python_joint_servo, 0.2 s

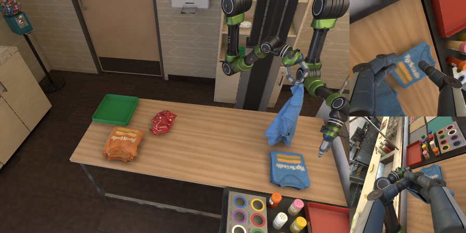R joints -44 0 145 16 -61 127, 434 111 483, 75 37 -54, 8 -87 -49, 0, tips 0 -2 140, 12 1 143, -12 8 145. L joints 14 4 105 32 -66 132, 586 286 191, 26 0 -97, 84 -49 23, 41, tips 0 29 146, 12 -28 147, -12 -29 147. Torso joints 745. Base. Camera 1383 -214 1190, -65 -20 -73, -23 97 -6
right.servo_j([-0.776, -0.004, 2.530, 0.271, -1.072, 2.224])
right.gripper.move(0.000)
right.move_thumb(0.000, -0.002, 0.140)
right.move_index(0.012, 0.001, 0.143)
right.move_middle(-0.012, 0.008, 0.145)
left.servo_j([0.251, 0.070, 1.836, 0.565, -1.151, 2.305])
left.gripper.move(0.041)
left.move_thumb(0.000, 0.029, 0.146)
left.move_index(0.012, -0.028, 0.147)
left.move_middle(-0.012, -0.029, 0.147)
torso.move(0.745)
base.move(0.000, 0.000, 0.000)

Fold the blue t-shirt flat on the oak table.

right.servo_j([-0.767, 0.008, 2.549, 0.283, -1.063, 2.199])
right.move_thumb(0.000, 0.017, 0.128)
right.move_index(0.012, -0.012, 0.135)
right.move_middle(-0.012, -0.013, 0.134)
left.move_thumb(0.000, 0.030, 0.146)
